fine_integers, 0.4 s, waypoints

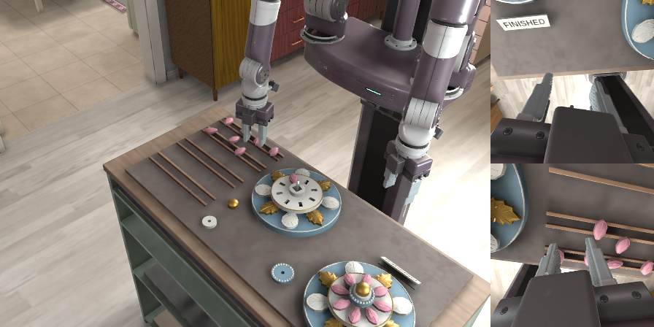R 372 -147 966, -1 0 -100, 35 -94 -1, 38. L 316 285 1034, 0 0 -100, -27 -96 0, 54. Base. Camera 1132 648 1834, -51 -56 -66, -74 67 0
37209,-14680,96620,-30852,-5636,123,3829,31595,28457,103406,31109,-4221,55,5437,0,0,0

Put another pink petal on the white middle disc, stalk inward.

36889,-25370,94051,-31370,790,213,3829,31605,28415,103413,31116,-4225,51,5437,-19,13,0
